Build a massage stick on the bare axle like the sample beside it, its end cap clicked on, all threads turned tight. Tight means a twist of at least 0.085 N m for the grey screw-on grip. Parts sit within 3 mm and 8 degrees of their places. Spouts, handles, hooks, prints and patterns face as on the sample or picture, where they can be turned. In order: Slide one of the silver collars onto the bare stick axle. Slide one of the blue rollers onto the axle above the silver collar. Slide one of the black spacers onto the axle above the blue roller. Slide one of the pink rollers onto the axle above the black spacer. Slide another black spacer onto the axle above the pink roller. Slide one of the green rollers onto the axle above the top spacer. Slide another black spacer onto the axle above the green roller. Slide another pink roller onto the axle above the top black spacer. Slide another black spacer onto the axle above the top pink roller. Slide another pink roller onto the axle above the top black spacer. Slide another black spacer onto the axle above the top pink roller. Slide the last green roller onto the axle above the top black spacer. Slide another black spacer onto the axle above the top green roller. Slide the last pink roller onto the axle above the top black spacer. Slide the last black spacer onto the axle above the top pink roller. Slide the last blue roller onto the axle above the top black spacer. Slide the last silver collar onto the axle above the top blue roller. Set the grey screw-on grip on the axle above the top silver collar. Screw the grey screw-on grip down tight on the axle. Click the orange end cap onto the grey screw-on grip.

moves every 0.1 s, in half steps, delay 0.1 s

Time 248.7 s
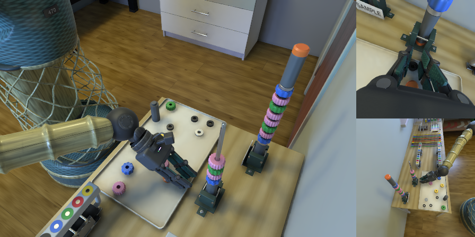C548 R501656335570564467458500409024e356591302

R503422497500496500500e491462492
R507404494500490500500e484452490
R510396491501488502500e484446490
R509394489501486502500e488448493
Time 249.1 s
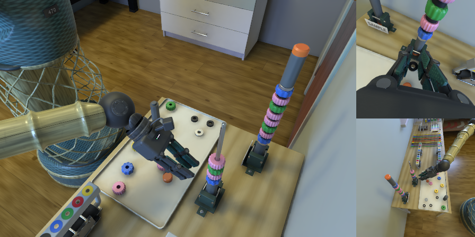C548 R503637333571564471463500407024e354581300

R512394490500486500500
R512394490502486499500
R511396488500486500500
R511396488500486500500
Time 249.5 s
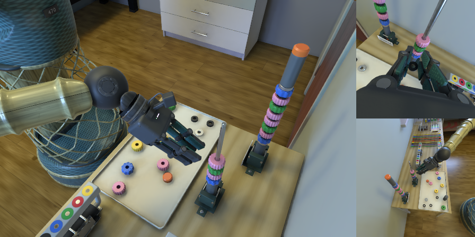C548 R505613331574564479473500404024e351570299

R512396490500486500500e491464498
R511396488500486500500
R514396490500486500500
R520398490500486500500
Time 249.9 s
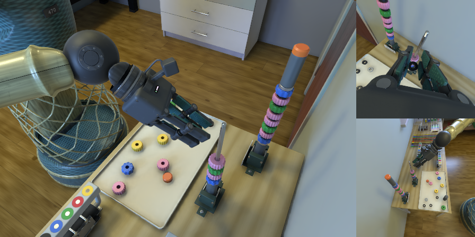C548 R508591328575564488484500401024e350561299

R536414489500488500500
R551436489499492498500e542480508
R552466491499496498500e542490508
R541490496500498500500e538500507
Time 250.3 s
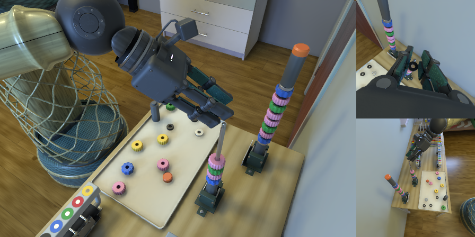C548 R517577326576564493491500400024e357555301

R520498498e520500504
Re504502501
hold
hold
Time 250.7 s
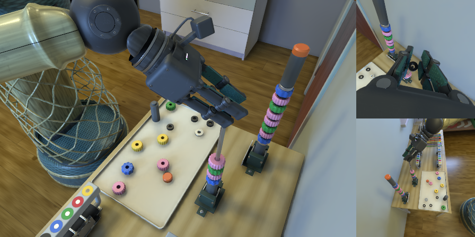C548 R519576325576564493491500400024e360556301

hold
R501500502
R501500502
hold
hold
R501500502
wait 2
R502508499
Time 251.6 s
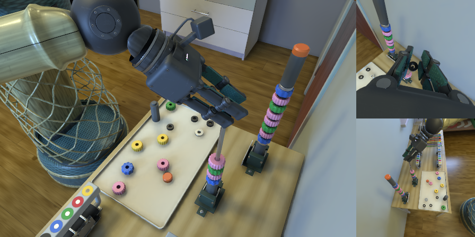C548 R520577325576564493491500400024e360556301

R504518499
R502530499
R501544502
R501566502
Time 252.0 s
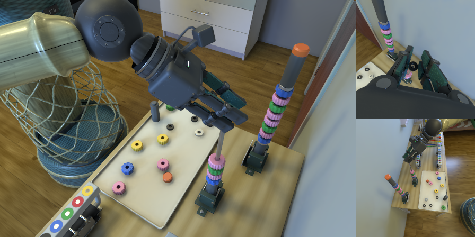C548 R520582325576564493491500400024e360558301

R501588502
R501598502
R501594502e499544498
R500570500
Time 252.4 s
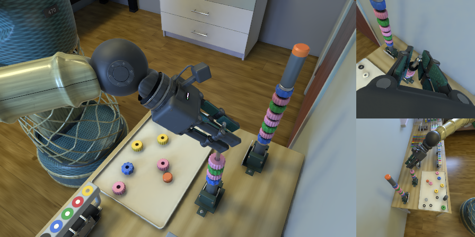C548 R520601325576565493491500400024e360566301

R500546500500500500520
R499522502
hold
hold
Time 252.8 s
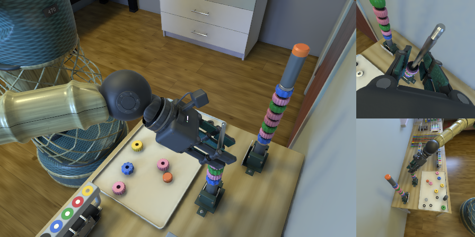C548 R520610325576564493491500400044e359568301

hold
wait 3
R500496500
hold
hold
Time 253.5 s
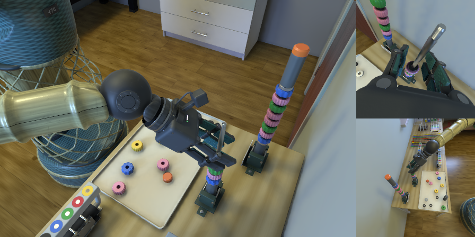C548 R520609325576564493491500400044e359568301

hold
R480498502
R456500507500500500507
R438512517499504498500
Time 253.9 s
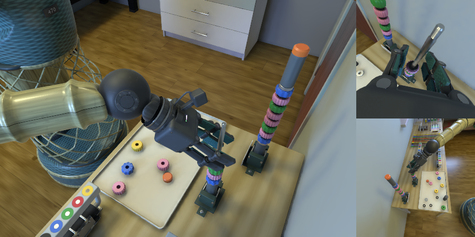C548 R517609325576565493491500400044e355568300

R432532525500510500500
R438554535500514500500e459530496
R448568541500516500500e477538499
R452578543501518502500e490540501
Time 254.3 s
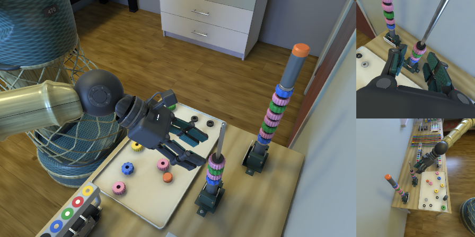C548 R503618331576564487483500401051e346573299

R457578544501520502500e499540502
R459580546500520500500e504548505
R459578546500520500500
R461574543500518500500
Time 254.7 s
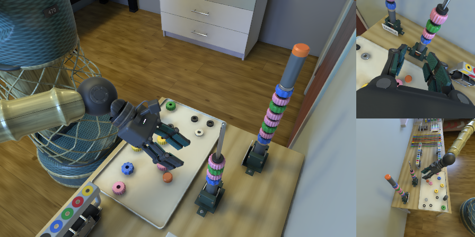C548 R493635341573564476468500405051e346583300

R463568538500516500500
R473552529498512501500
R483534520498508501500
R491516511
